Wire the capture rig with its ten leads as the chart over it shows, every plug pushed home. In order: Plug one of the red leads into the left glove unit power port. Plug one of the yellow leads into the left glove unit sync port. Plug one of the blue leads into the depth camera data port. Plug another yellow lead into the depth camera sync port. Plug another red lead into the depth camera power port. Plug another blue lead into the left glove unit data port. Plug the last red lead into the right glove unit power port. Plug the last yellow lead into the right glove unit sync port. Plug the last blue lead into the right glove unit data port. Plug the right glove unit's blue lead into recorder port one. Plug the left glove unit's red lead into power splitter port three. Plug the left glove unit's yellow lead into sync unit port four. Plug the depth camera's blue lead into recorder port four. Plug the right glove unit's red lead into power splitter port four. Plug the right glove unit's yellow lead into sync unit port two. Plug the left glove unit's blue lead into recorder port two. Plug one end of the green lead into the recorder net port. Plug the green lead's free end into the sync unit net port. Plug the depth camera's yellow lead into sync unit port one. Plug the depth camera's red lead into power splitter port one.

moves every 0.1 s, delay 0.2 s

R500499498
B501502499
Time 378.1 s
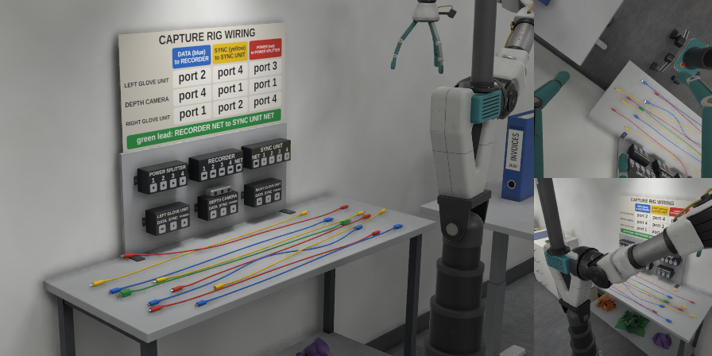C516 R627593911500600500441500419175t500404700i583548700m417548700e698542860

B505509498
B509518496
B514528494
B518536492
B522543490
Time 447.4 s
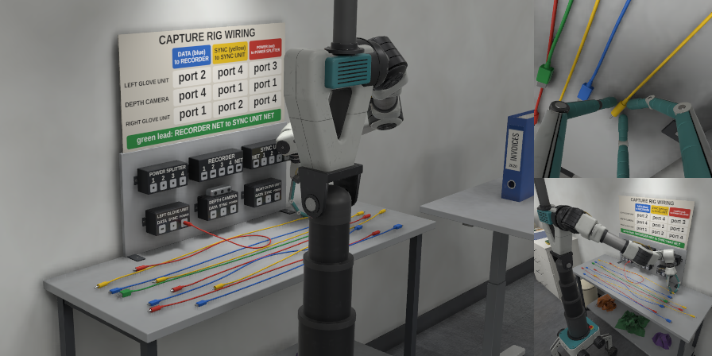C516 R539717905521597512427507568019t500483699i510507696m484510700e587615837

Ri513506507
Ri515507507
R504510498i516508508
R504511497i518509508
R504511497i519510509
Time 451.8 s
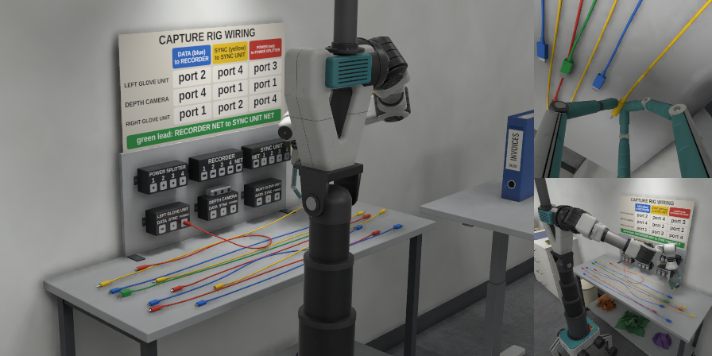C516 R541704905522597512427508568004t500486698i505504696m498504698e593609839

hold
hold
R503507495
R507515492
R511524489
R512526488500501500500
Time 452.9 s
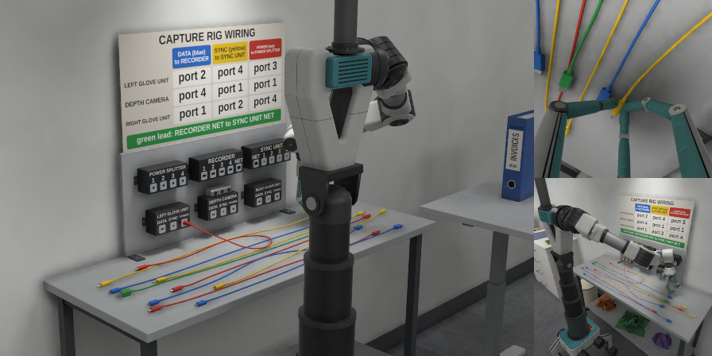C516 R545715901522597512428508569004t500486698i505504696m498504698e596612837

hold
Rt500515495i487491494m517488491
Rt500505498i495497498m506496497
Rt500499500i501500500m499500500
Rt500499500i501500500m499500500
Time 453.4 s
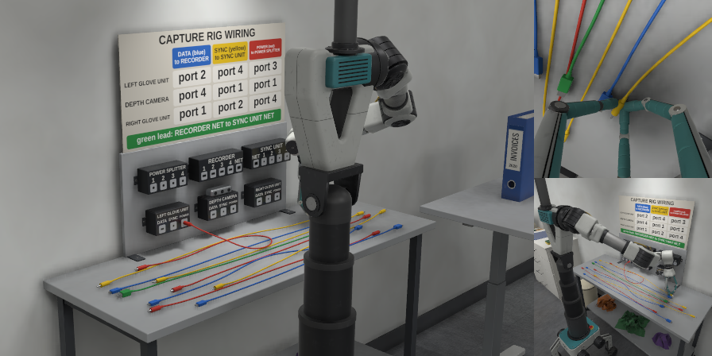C516 R546716900521597512428508568005t500485698i505505696m497504698e597612837

Rt500499500i501500500m499501500
Rt500498500i502501500m499501500
Rt500495500i505503500m494503500
Rt500493501i508504502m488505501
Ri508503502m489505501
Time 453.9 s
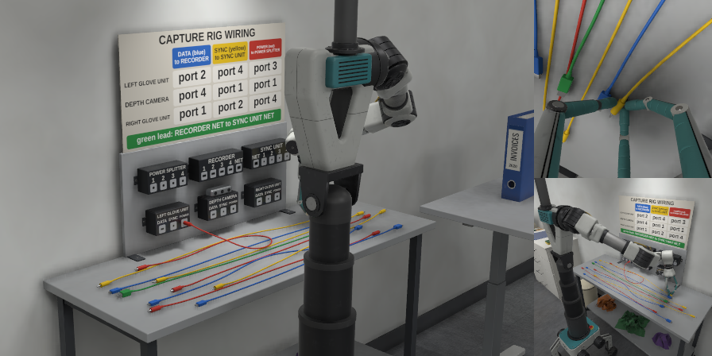C516 R546716900521597512428508568013t500481698i509507696m494506698e597612837

Rt500497501i506502502m492503501
Rt500498501i505502502
Ri506502502
Ri506503502
Ri507503503
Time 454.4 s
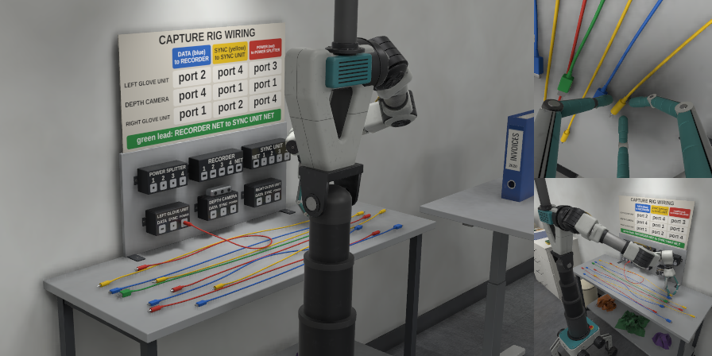C516 R546716900521597512428508568030t500475699i515509698m482511699e597612837

Ri508503503
Rt500501500
Rt500503500i508504503
Rt500503500i509504503
hold
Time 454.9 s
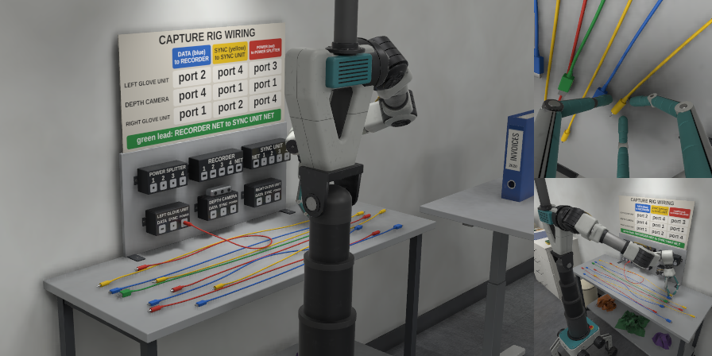C516 R546716900521597512428508569030t500476699i516509699m482511699e597612837

R500496498t500501500i510505503
R500491498
R500482498
R500474499
R500476499i496498499
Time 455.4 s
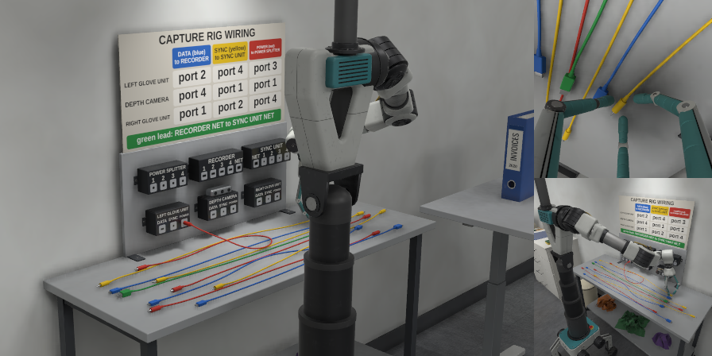C516 R546714900521597511427508568035t500478699i525514702m482511699e598611837

Ri494497498
Ri494497498
hold
hold
R500494498499502499500t500503500i497498500m502498500
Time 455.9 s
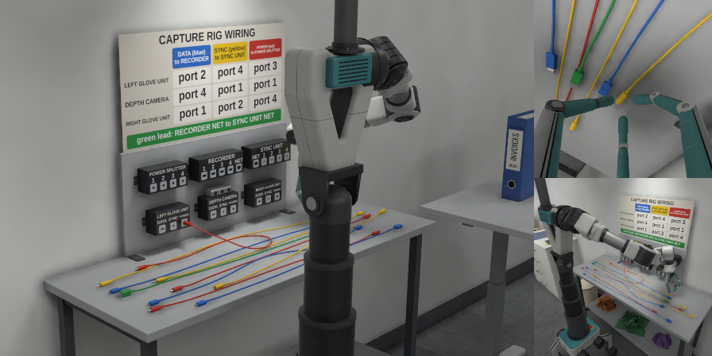C516 R546708900521597512427508568031t500478699i520511700m482511699e600609837

R500491498498504497500t500508498i490494497m509494497
R500488498497505497500t500502500i498499500m501499500
R500489498497505497500t500507498i491495497m508496498
R501492497t500498501i503502501m497502502
R500495497499502499500i503502501
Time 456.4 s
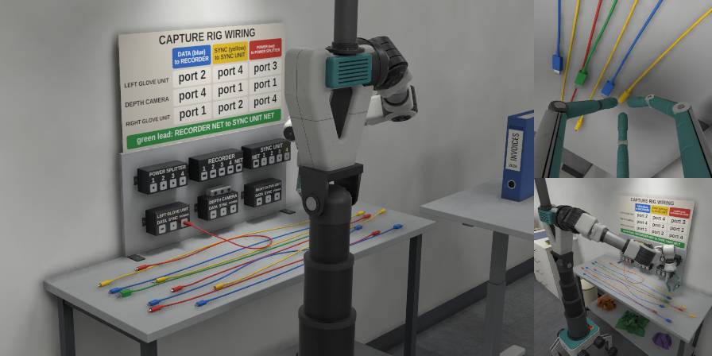C516 R546705900525597508431512572018t500484699i513507698m487507698e597609838

hold
R500498499
Rt500499500
hold
hold
R499508499
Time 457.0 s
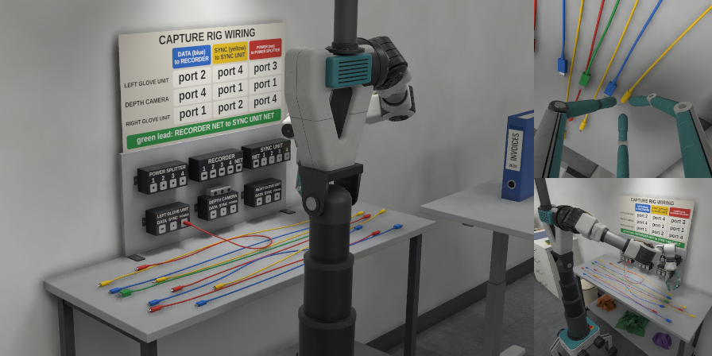C516 R546704899526596506433513573024t500481699i516509699m485509700e596609838

R499517500
R499524499
R499524499
R501522498e491508498
R503519498
R504517498
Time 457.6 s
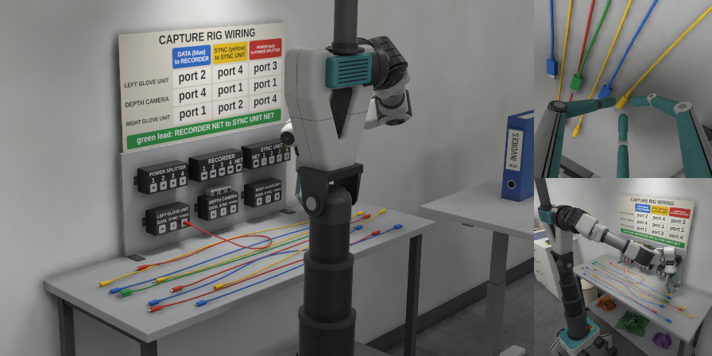C516 R546713900526596506433514573024t500481699i516509699m485509700e593613838

R505515498
R506512498i503502502
R506510498i506504504
Ri509505506
Ri510506506
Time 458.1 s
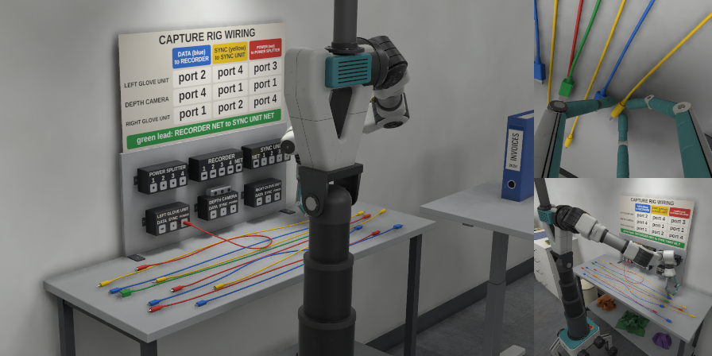C516 R546717900525597507433512573019t500481699i510505695m485509699e592614837

Ri512507507m499501500
Ri513508507
Rt500504500i505503505m503498500
Ri504502504
Rt500504500i503502504
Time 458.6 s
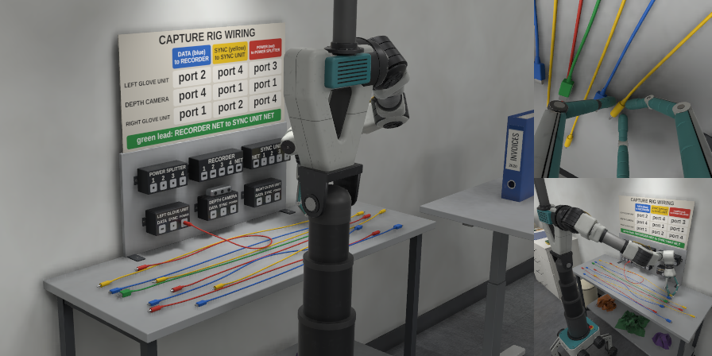C516 R546717900525597507433512573019t500481699i510506695m484509699e592614837

Rt500501500i503502504m504498500
Rt500499500i507504504
hold
Rm504498501
hold
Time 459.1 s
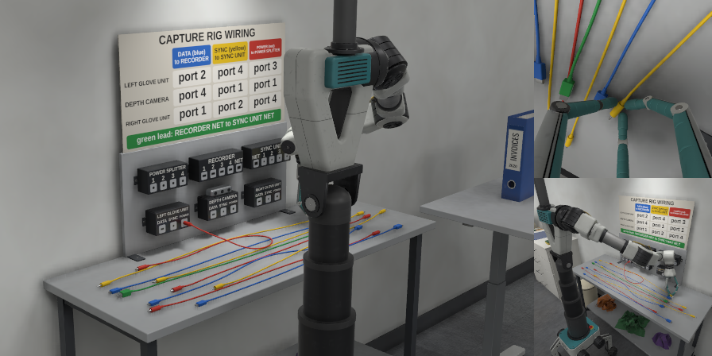C516 R546717900525597507433512573014t500483699i508504696m487507699e592614837

hold
Rm504498500
hold
hold
hold
hold
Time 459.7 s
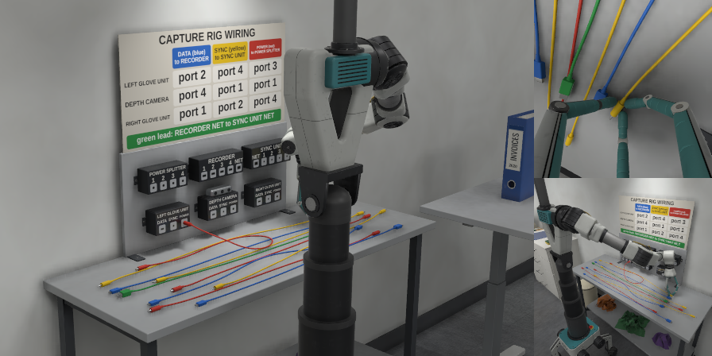C516 R547717900525596507433512573014t500483699i509504696m489506699e592614837

hold
Rt500505499i500502502m506497498
Rt500516494i486494496m520489491
Rt500527489i473486488m533481483
Rt500529487i472483485m533480481
Rt500528488
R501506497m530481483
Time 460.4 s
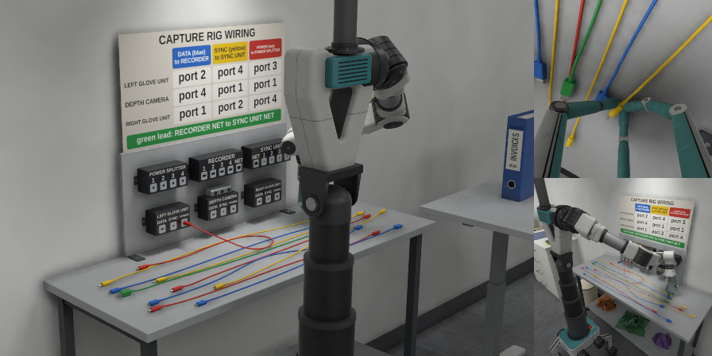C516 R547718900526596507433513573004t500486697i504504695m496504696e592614837

R501503497
R501501497
R501498498
R501494498
R501491498
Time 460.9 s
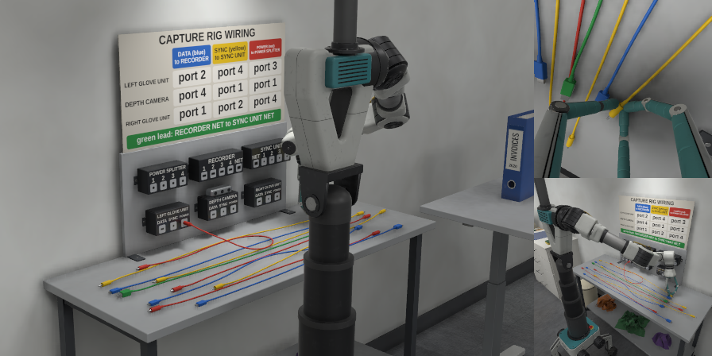C516 R547718900526596506433513573004t500487697i504504695m496504696e592614837

R501486498t500524491i477485488m526482486
R500483498t500518494i483489493m519486491
R499480498i483489492
R499478498
R500475498i482488491
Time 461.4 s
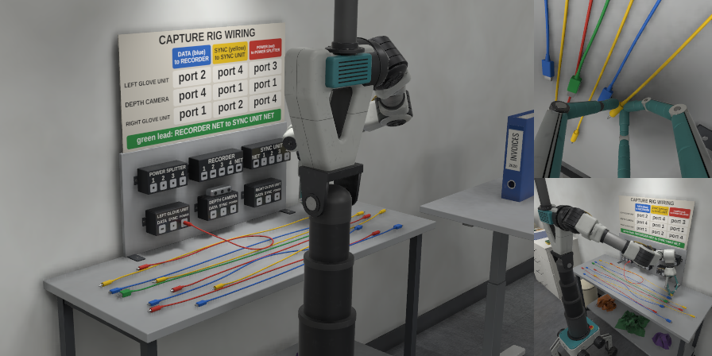C516 R548714900526596506433513573005t500487697i505505696m496505697e594612837

R500474498
R500478498
R500486499
hold
hold
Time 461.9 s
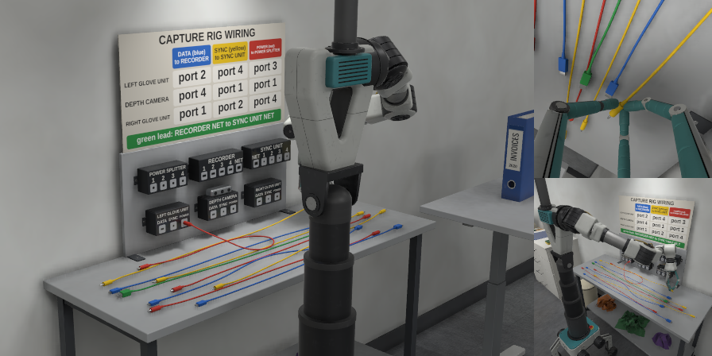C516 R547704900526596506433513573005t500486698i505505696m496505697e598608838

hold
R500498498
R498497497
R491492489500496500500
R481487480500491500500
R470483469500488500500
R464481462500486500500e497498502
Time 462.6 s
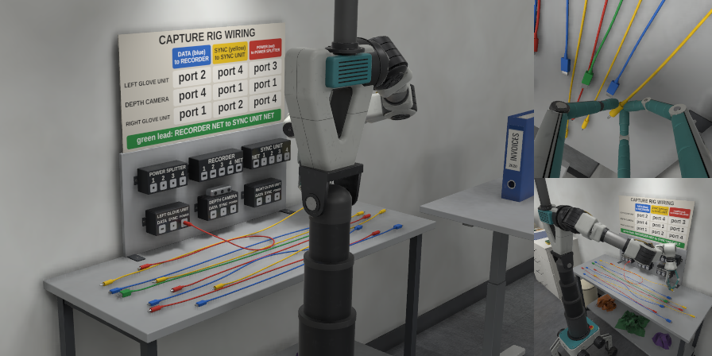C516 R546702898526596507431513571005t500486698i505505696m496505697e598607838

R461484460500485500500e495499502
R463487462500484499500
R466491465499482500500m519485489
R469493467499479500500
R466494465499478500500
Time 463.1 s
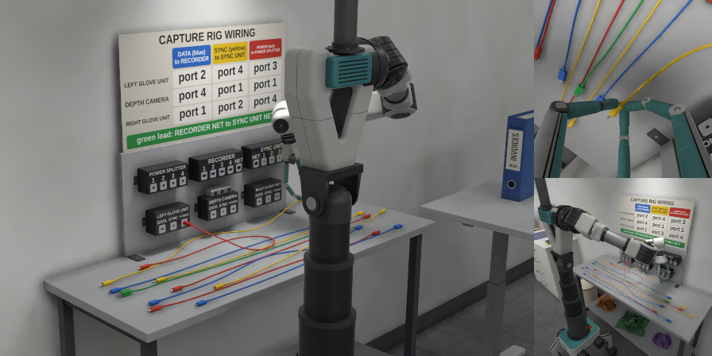C516 R532697885524596512418513556005t500486698i505504696m496505697e597607839

R462495460499477500500
R458496456499477500500
R456495455500476500500
R455495455500476500500e476509501
R456495455500476500500
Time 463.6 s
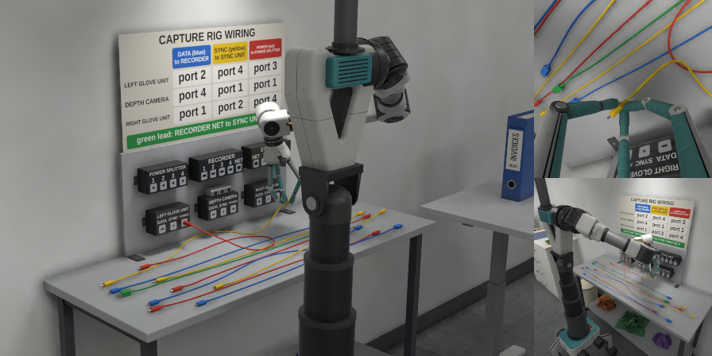C516 R514694867518596519404514524005t500486698i505504696m496504697e589612839

R456496455499476500500
R456496454499476500500
R456496454499477500500
R456496455500477500500
R455495455500476500500
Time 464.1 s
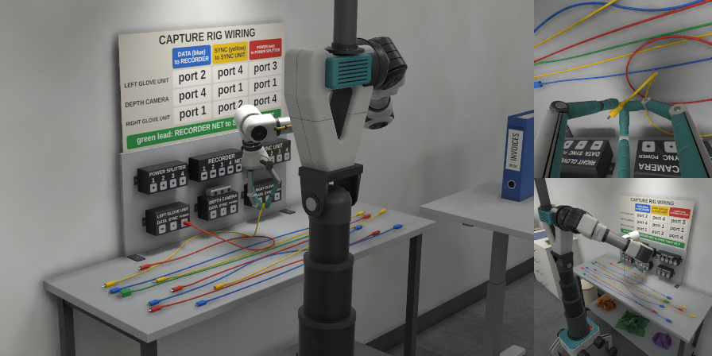C516 R495693848511597524402514488005t500486698i505504696m496504697e576616838

R456495455500476500500e464505496
R456495455500476500500
R456495456500476500500
R456496456499476500500
R458496458499477501500
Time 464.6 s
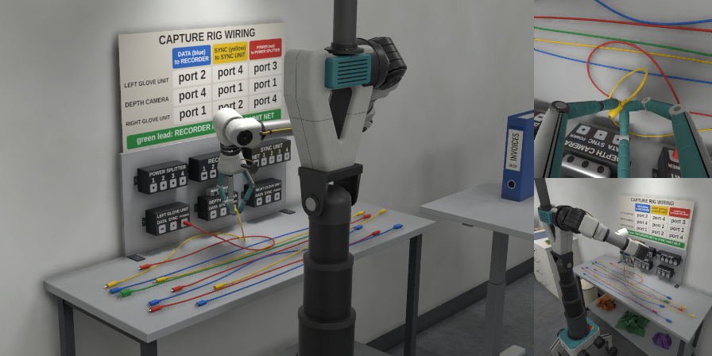C516 R475692829502597526412514454005t500486698i505504696m496504697e559619835

R463497463499477501500
R468498470500477501500
R468501476500480500500
R466505481500484500500
R464512489499489500500t501518494m519484489
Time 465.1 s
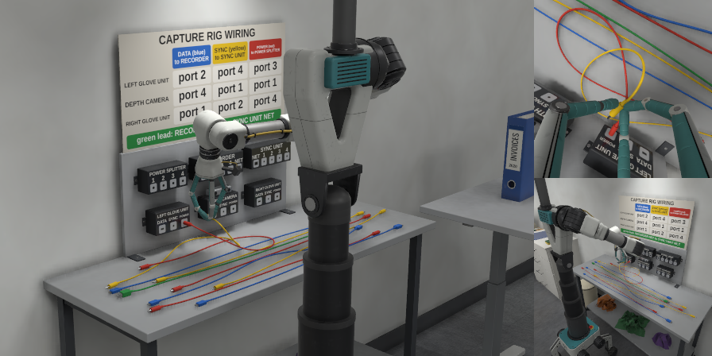C516 R460691814494597524431514429005t500486698i505504696m496504697e548620832

R466517500500493501500
R474518507500495501500
R482515510t501520493i480488490m521483488
R490508507t501518494i482489491m519484489
R496503503t501518494
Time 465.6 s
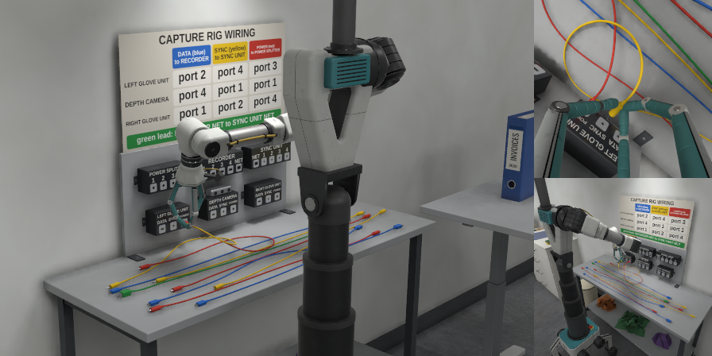C516 R444697811490597523445514418004t500486698i505504696m496504697e536621827

R499500500t501518493
hold
hold
hold
hold
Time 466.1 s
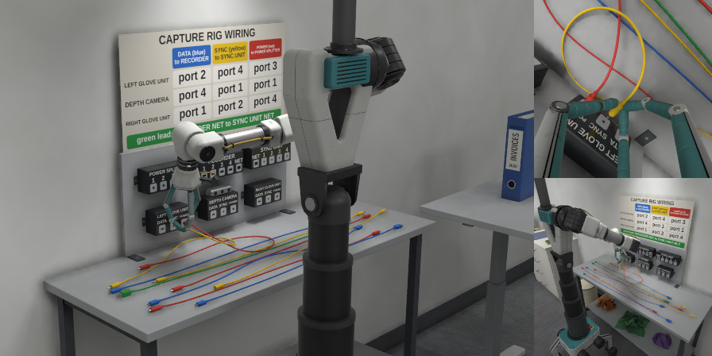C516 R443699813489597523445513418004t500486698i505504696m496504697e536621827

R500500498
hold
hold
hold
R499499501501499499500
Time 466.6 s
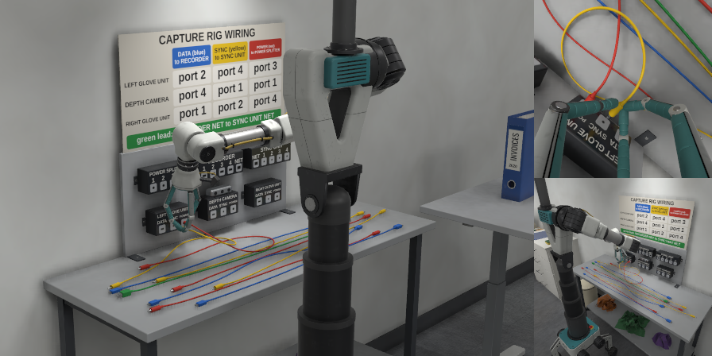C516 R443699813489597523445513418004t500486698i505504696m496504697e536621827

R497498502
R496498503
R495499503
R495499504
R495499504e497495501
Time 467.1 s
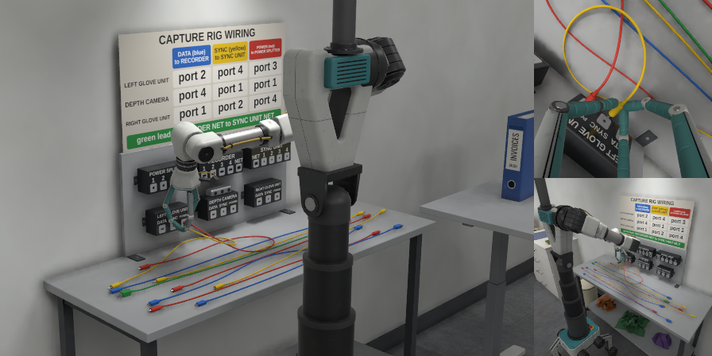C516 R442699814490597523446514417004t500486698i505504696m496504697e535621827

R495498504
R496498503501500501500
R498499502503500503500
R500499501505500505500t501520493i480488490m520483488
R501500500507500507500t501523491i476486487m524481485
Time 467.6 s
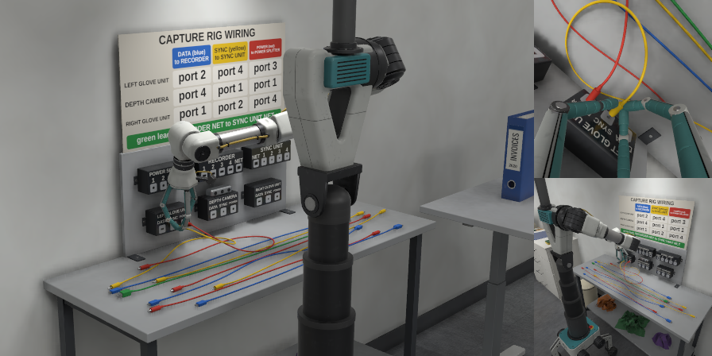C516 R440699816490597524446514417004t500486698i505504696m496504697e534620827

R501500499507500507500t501526490i473484485m527479483
R500499499506500505500t501527489i471483483m528478481
R499498499503500503500t501527489
Rt501527489
hold
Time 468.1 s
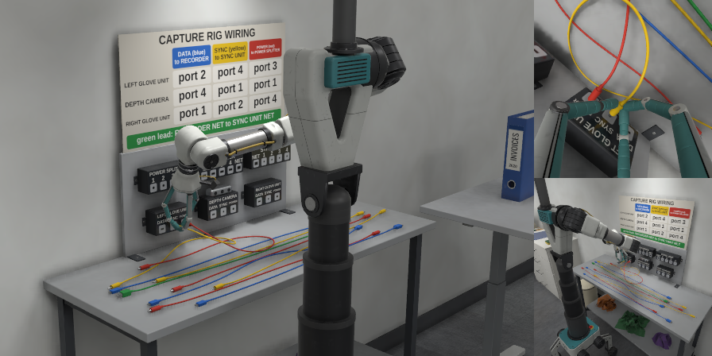C516 R440699816482593531445516418004t500486698i505504695m497504696e537622827

hold
R498498502
R496498504
R495497506
R494497506t501527489i472484484
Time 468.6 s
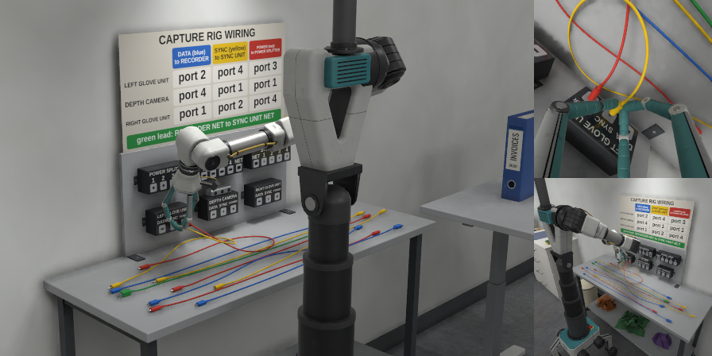C516 R439699816481593531445516418004t500486698i505504695m497504696e537622827

R493497507
R492497508
R491496509
R491496509
R492496508
